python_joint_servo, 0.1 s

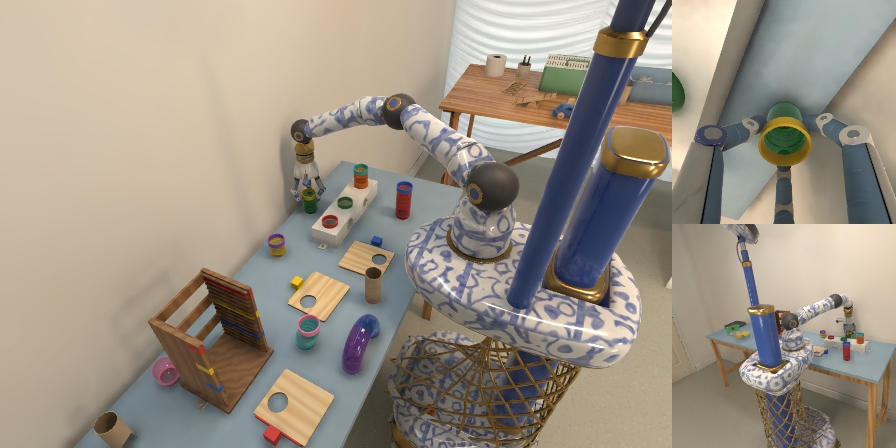R joints -145 -76 -128 58 -55 67 11, 656 -135 66, 0 1 -100, 100 0 0, 48, tips 0 -31 147, 28 16 147, -28 16 147. Torso joints 583. Base. Camera 8 808 903, 38 -66 -65, -88 -46 -5
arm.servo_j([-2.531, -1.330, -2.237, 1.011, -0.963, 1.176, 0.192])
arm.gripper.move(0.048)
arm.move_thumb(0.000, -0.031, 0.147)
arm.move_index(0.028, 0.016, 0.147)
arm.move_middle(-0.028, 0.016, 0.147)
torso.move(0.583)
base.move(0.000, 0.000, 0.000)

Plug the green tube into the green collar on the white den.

arm.servo_j([-2.530, -1.325, -2.235, 1.013, -0.961, 1.180, 0.193])
arm.gripper.move(0.031)
arm.move_thumb(0.000, -0.016, 0.141)
arm.move_index(0.008, 0.005, 0.138)
arm.move_middle(-0.009, 0.005, 0.138)
